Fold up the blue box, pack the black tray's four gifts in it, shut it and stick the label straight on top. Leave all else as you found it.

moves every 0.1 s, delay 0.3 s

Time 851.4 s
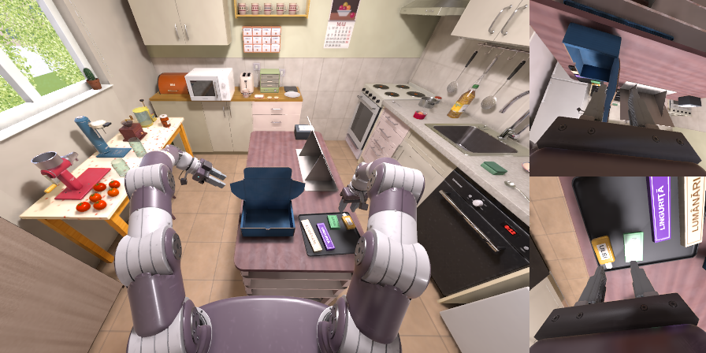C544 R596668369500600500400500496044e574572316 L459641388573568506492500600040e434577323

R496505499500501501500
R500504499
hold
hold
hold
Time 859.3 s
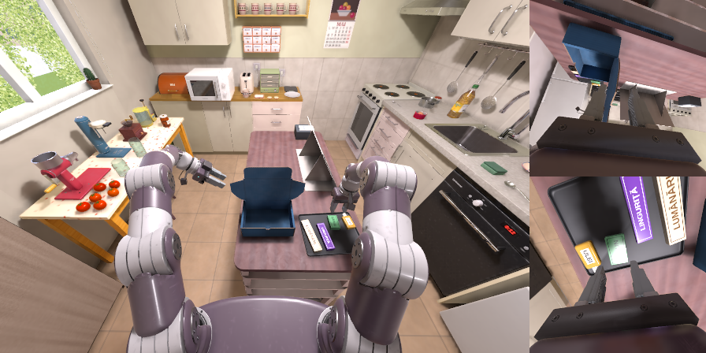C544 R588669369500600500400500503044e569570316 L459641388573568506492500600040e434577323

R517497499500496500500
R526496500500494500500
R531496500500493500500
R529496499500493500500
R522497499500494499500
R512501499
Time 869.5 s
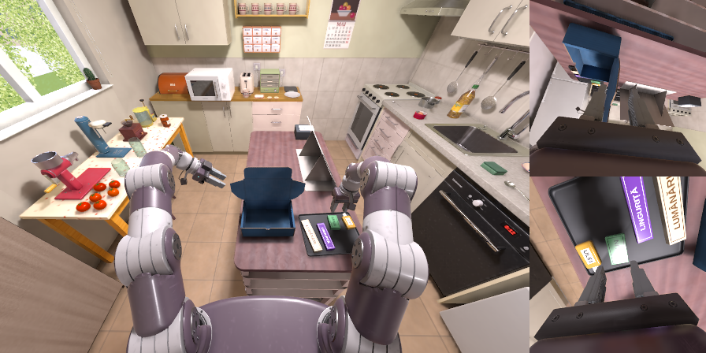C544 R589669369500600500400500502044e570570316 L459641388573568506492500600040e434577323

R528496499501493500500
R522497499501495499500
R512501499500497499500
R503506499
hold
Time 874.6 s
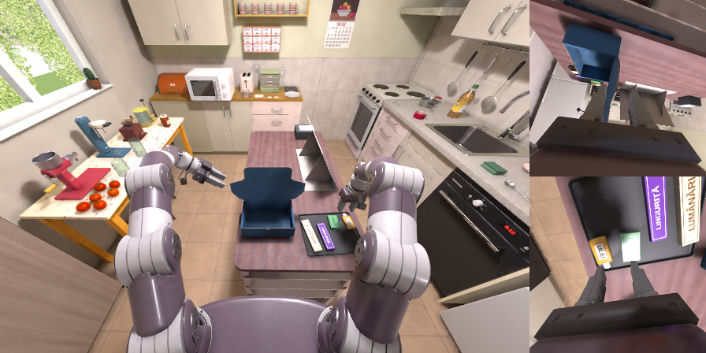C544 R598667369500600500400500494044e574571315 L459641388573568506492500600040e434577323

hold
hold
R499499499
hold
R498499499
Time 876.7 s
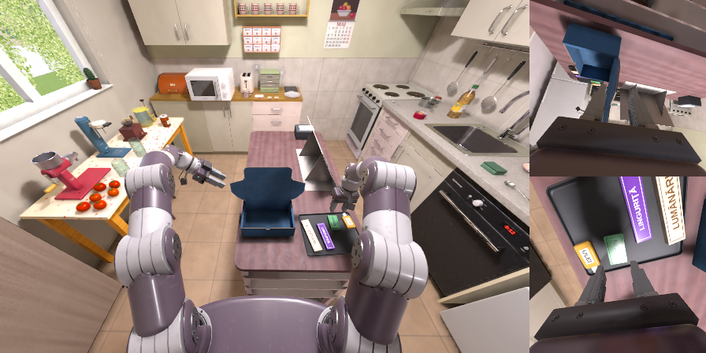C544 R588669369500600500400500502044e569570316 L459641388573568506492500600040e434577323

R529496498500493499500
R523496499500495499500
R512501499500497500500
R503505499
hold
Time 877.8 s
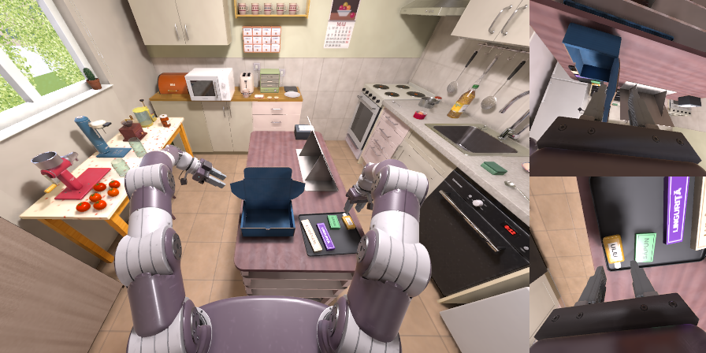C544 R604669369500600499401499489044e578574316 L459641388573568506492500600040e434577323

R469495499500508500500
R471495499500507500500
R478497499500505500500
R488501499500503500500
R496506499
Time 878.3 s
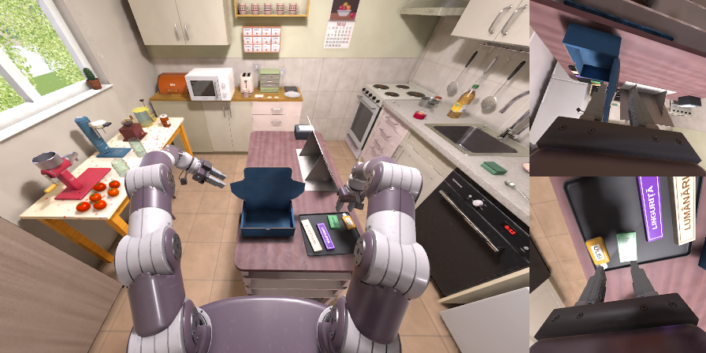C544 R593667369500600500400500499044e572571315 L459641388573568506492500600040e434577323

hold
R500501499
hold
hold
R508498499500498500500
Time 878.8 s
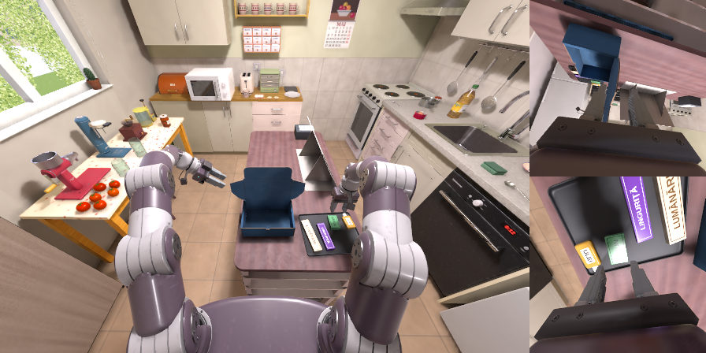C544 R588669369500600500400500503044e569570316 L459641388573568506492500600040e434577323

R517497499500496500500
R526496499500494500500
R531496499500493500500
R529496498500493500500
R523497498500494500500
R512502499
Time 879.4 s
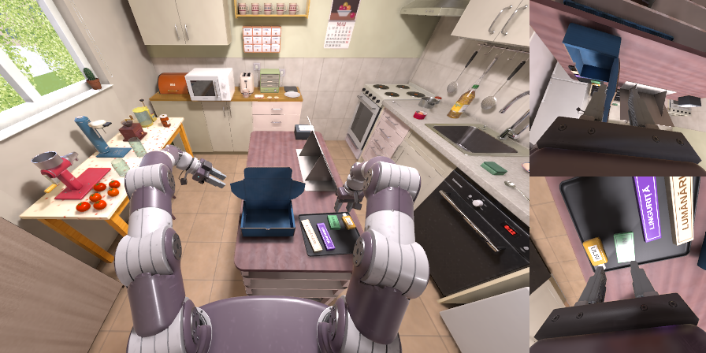C544 R594668369500600500400500497044e573571316 L459641388573568506492500600040e434577323

R503505500
R500504499
hold
hold
R492498499501502500500
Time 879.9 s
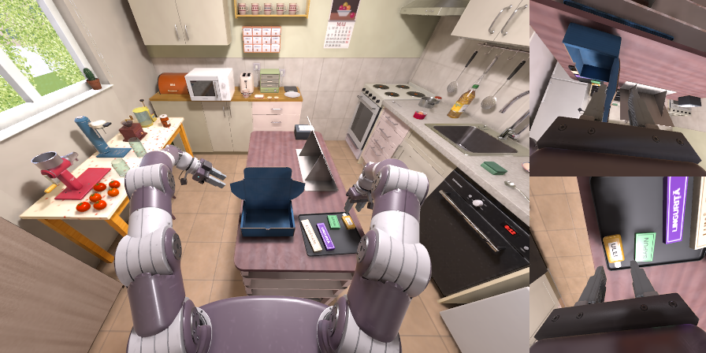C544 R604668369499600499401499489044e578574316 L459641388573568506492500600040e434577323

R482497499501504500500
R473496498500506500500
R469494498499508500500
R471495499500507500500
R477497499500505500500
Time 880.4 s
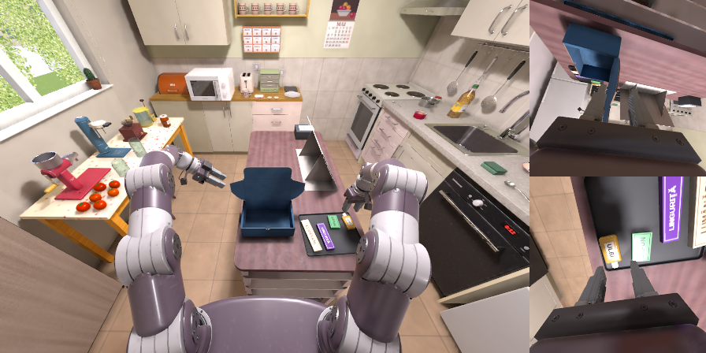C544 R600669369500600500400500492044e576573316 L459641388573568506492500600040e434577323

R488501499
R496505499500501501500
R500505499
hold
hold
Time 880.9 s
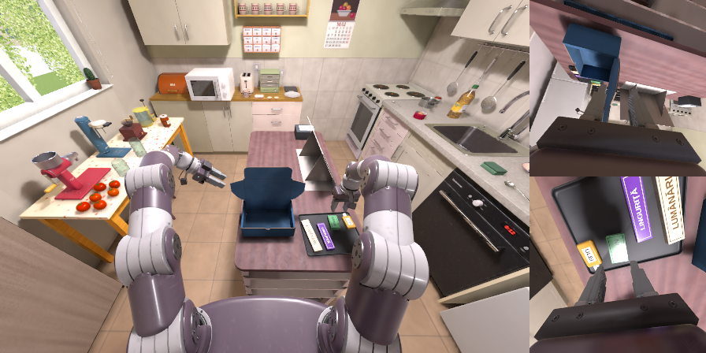C544 R588667369500600500400500503044e569569315 L459641388573568506492500600040e435577323

hold
R508498499500498500500
R517497499500496500500
R526496499500494500500
R530495499500493500500
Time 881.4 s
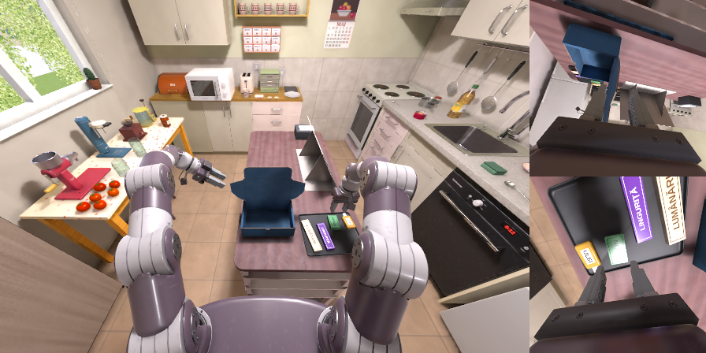C544 R588669369500600500400500502044e569570316 L459641388573568506492500600040e434577323

R528496499500493499500
R522497498500494499500
R512502498
R504505499
R500504499
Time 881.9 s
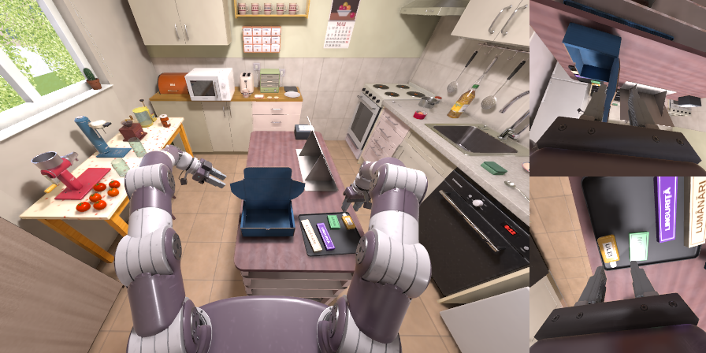C544 R602667368500600499400500491044e576572315 L459641388573568506492500600040e434577323

hold
R499499499501500500500
hold
hold
R492498499500502500500
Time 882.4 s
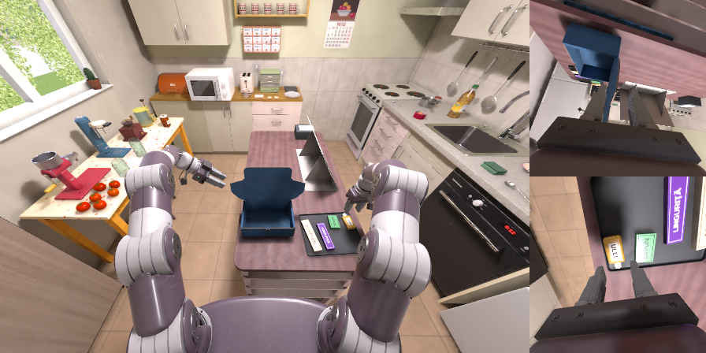C544 R604669368500600499401500489044e578574316 L459641388573568506492500600040e434577323

R482497500500504500500
R473496500500506500500
R468495499500507500500
R471495500500506500500
R477497500500505500500
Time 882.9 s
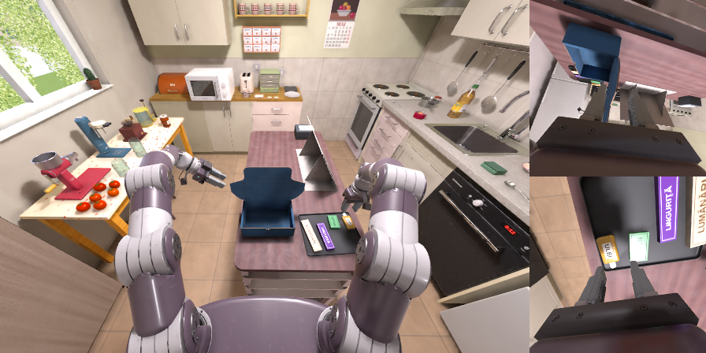C544 R599668369500600500400500493044e575572316 L459641388573568506492500600040e434577323

R487502499500503501500
R496506499
R500505499
R501501499500500500500
hold
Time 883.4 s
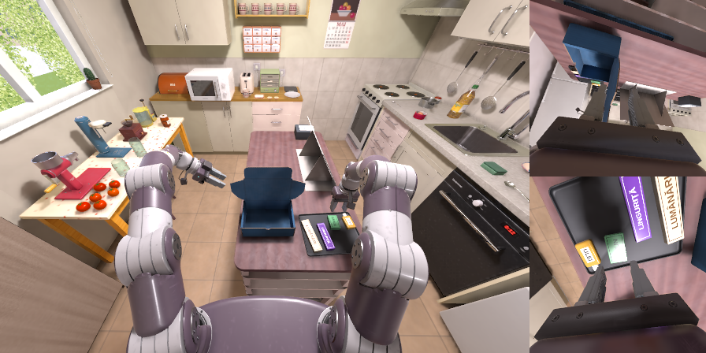C544 R588668369500600500400500502044e569569315 L459641388573568506492500600040e435577323

hold
R508498499500498500500
R517497499500496500500
R527496498500494500500
R532495498500493500500
R530496498500493500500
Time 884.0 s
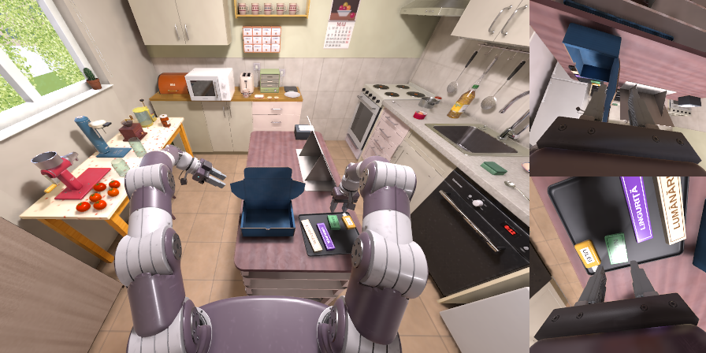C544 R589669369500600500400500501044e570570316 L459641388573568506492500600040e435577323

R523497498500495500500
R512501498500497499500
R504504499
R500504499
hold
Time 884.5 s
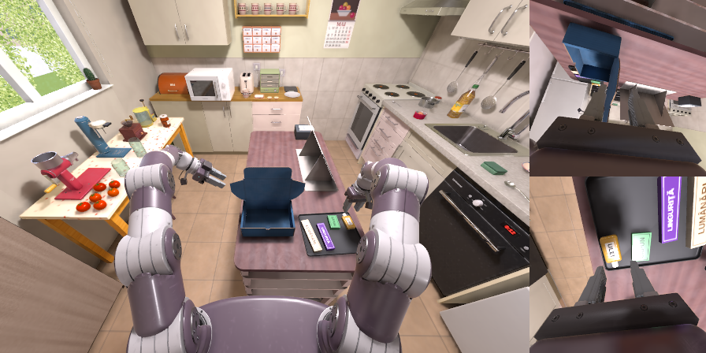C544 R603667368499600499400499490044e577573316 L459641388573568506492500600040e434577323

hold
hold
R491498499501502500500
R482498499501504500500
R473496499500506500500
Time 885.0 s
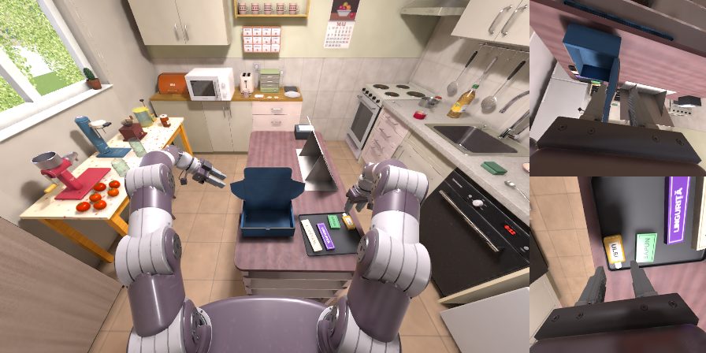C544 R604669368500600499401500489044e578574316 L459641388573568506492500600040e434577323

R468495500499508500500
R470495500500507500500
R477497499500505501500
R488501499500503501500
R496506499
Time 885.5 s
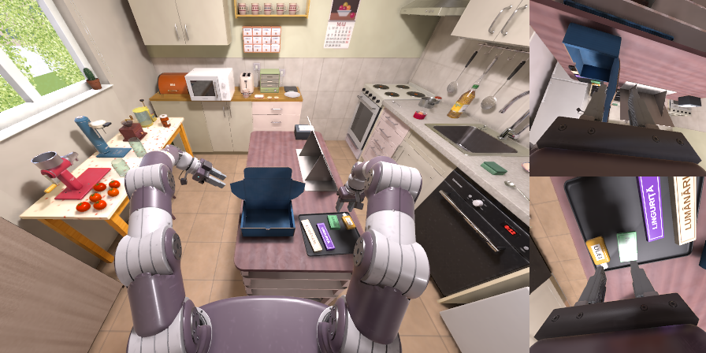C544 R592667369501600500400501499044e572571316 L459641388573568506492500600040e434577323

R500505499
hold
R500499499
hold
R501499499
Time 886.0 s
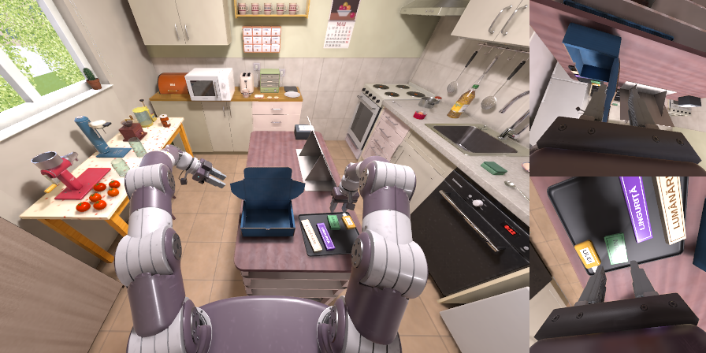C544 R588669369500600500400500503044e569570316 L459641388573568506492500600040e434577323

R508498499500498500500
R517497499501496500500
R526496498501494500500
R531495498501493499500
R529495498501493499500
R523497499501494499500
R513501499
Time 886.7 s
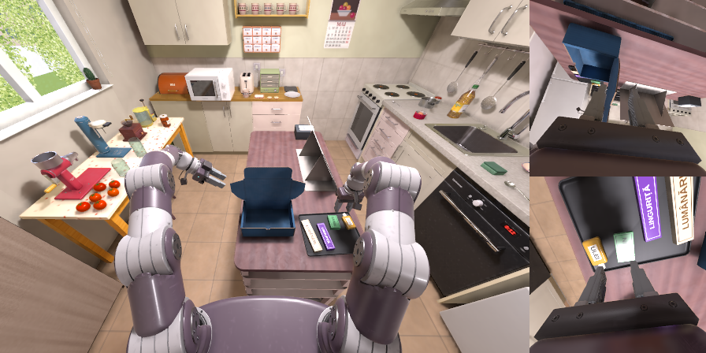C544 R594668369500600500400500497044e573571315 L459641388573568506492500600040e434577323

R503506499
hold
R499501499
hold
hold
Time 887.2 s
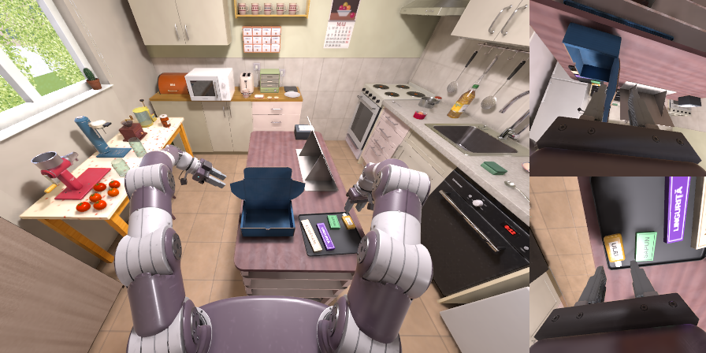C544 R604668369500600501401501489044e577573315 L459641388573568506492500600040e434577323

R492498499500502500500
R483497499500504500500
R473495499499506501500
R468495498499507501500
R471495499499507500500
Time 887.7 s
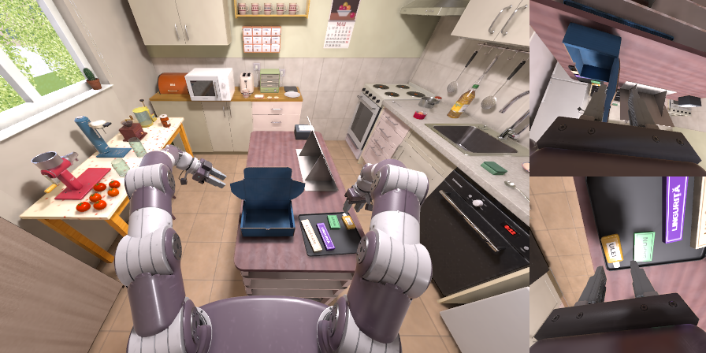C544 R602669369501600501400501491044e577573315 L459641388573568506492500600040e434577323

R477497499499506501500
R487502499
R496506498
hold
R501501499
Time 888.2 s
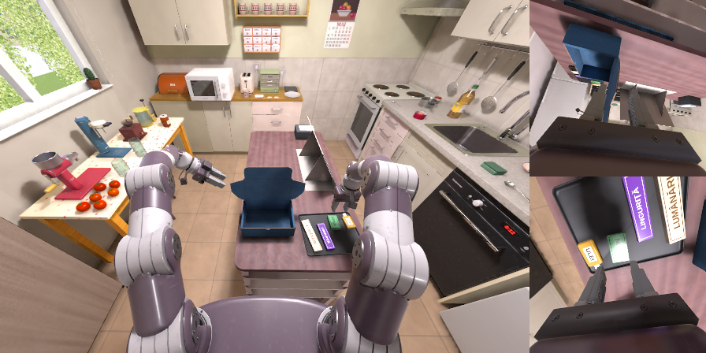C544 R588667369500600500400500503044e570569315 L459641388573568506492500600040e435577323

hold
hold
R508498499501498499500
R517497499501496499500
R526495499501494500500
R531495499501493500500
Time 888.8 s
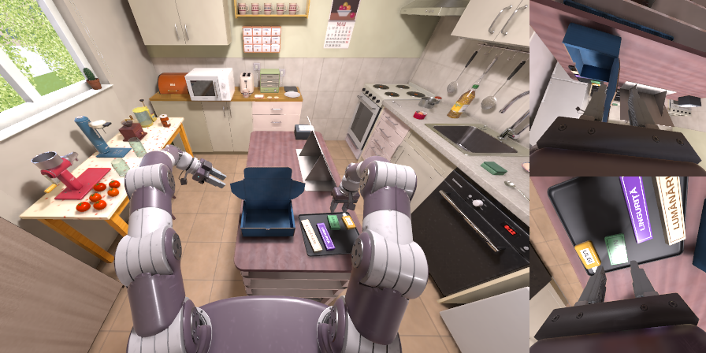C544 R588669369499600500400499503044e569570316 L459641388573568506492500600040e434577323

R529496499501493499500
R523497499500494499500
R513501499
R503506499
hold
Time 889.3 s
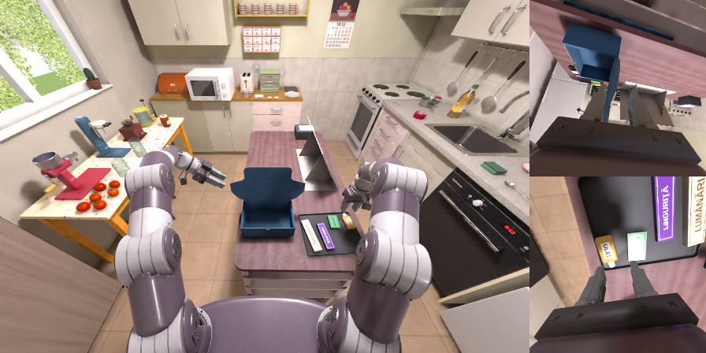C544 R601667369500600501400500492044e576572315 L459641388573568506492500600040e434577323

hold
hold
R492498498500502500500
R483497499500504500500
R473496499500506500500
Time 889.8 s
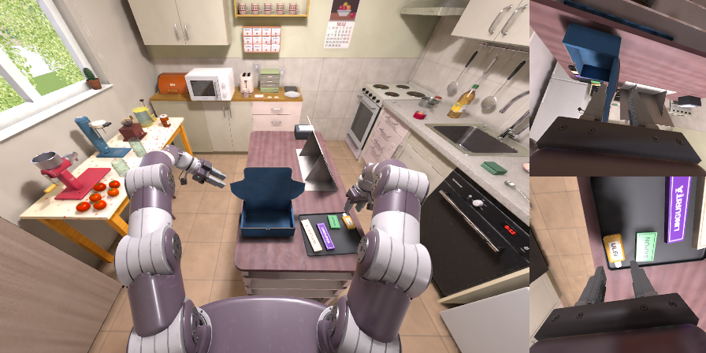C544 R604669369501600501401501489044e578573315 L459641388573568506492500600040e434577323

R468496499499508501500
R470495499499507501500
R477497499499505501500
R488502499500503501500
R496506499
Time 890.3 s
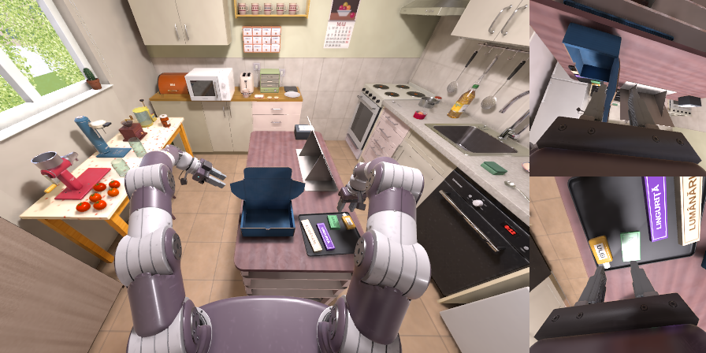C544 R594668369501600500400501498044e572570315 L459641388573568506492500600040e434577323

R500505499500500500500
hold
hold
hold
R508497499501498500500
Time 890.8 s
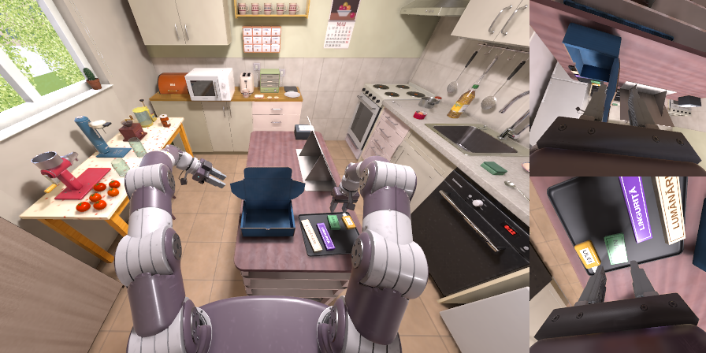C544 R588669369500600500400500503044e569570316 L459641388573568506492500600040e434577323

R517496499501496500500
R526496498501494500500
R531496498501492499500
R529495499501492499500
R523497499500494499500
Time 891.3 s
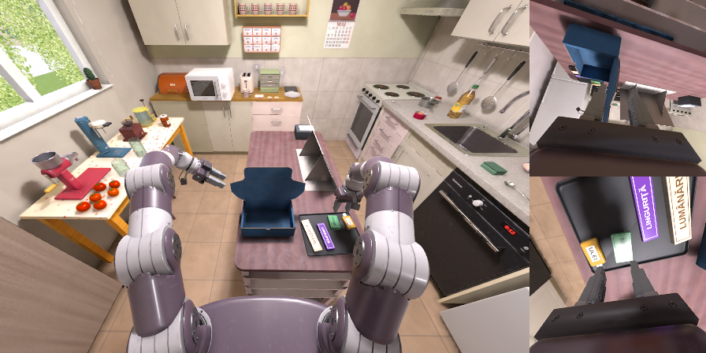C544 R593668369500600500400500499044e571570315 L459641388573568506492500600040e434577323

R513501499
R503506499
hold
hold
hold
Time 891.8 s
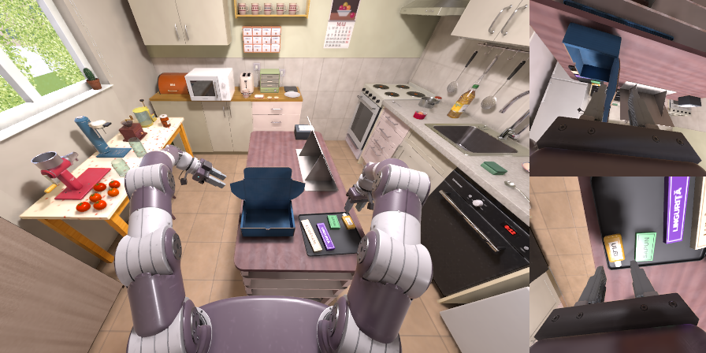C544 R604668369501600501401501489044e577573315 L459641388573568506492500600040e434577323

R492498498500502500500
R483497499500504501500
R473496499500506501500
R468496499499508500500
R471495499499507500500
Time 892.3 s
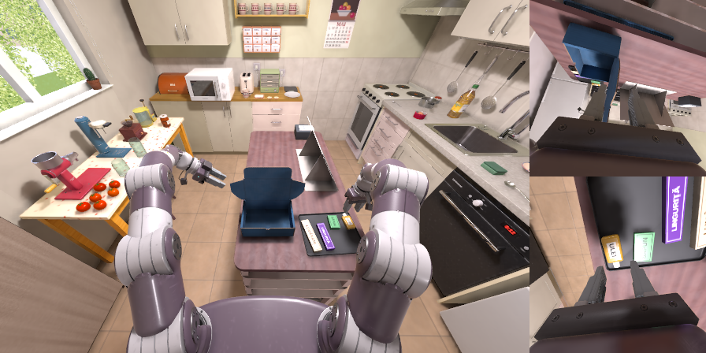C544 R602668369501600501400501491044e577573315 L459641388573568506492500600040e434577323

R477497498499505501500
R487502498500503501500
R496506499
hold
R501501499
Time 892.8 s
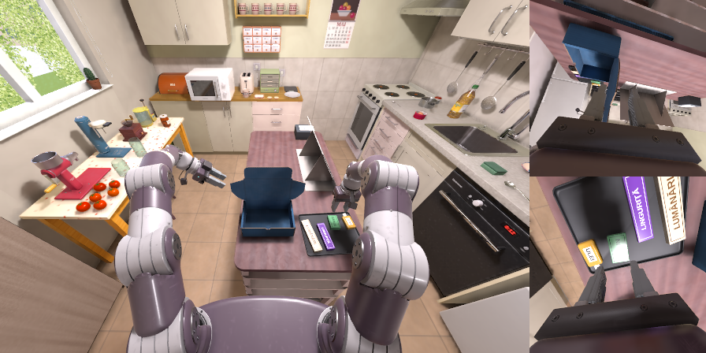C544 R588667369500600500400500502044e570569315 L459641388573568506492500600040e435577323

hold
hold
R508498499500498500500
R517497499500496500500
R526496499500494500500
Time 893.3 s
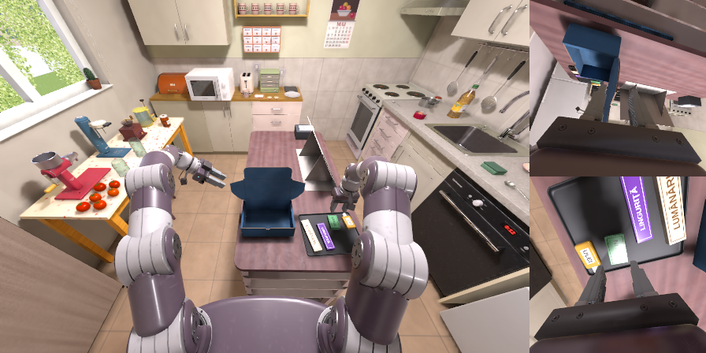C544 R588669369500600500400500503044e569570316 L459641388573568506492500600040e434577323

R531495499500493500500
R529496499500493500500
R523497499500494500500
R513502499
R504505499
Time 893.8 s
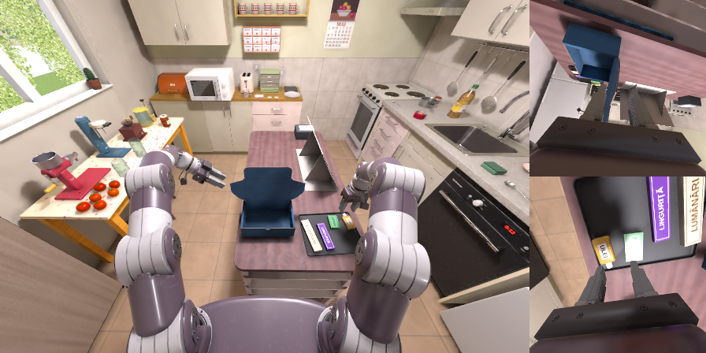C544 R600667369499600500400499493044e574571315 L459641388573568506492500600040e434577323

hold
hold
R499499499
hold
R498499499
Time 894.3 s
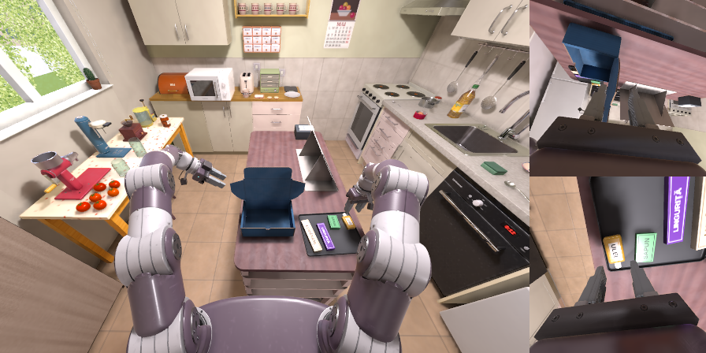C544 R604669368499600499401499489044e578574316 L459641388573568506492500600040e434577323

R492498499500502500500
R483497499500504500500
R473496499500506500500
R468495499500508500500
R470496499500507500500
R477497500500505500500
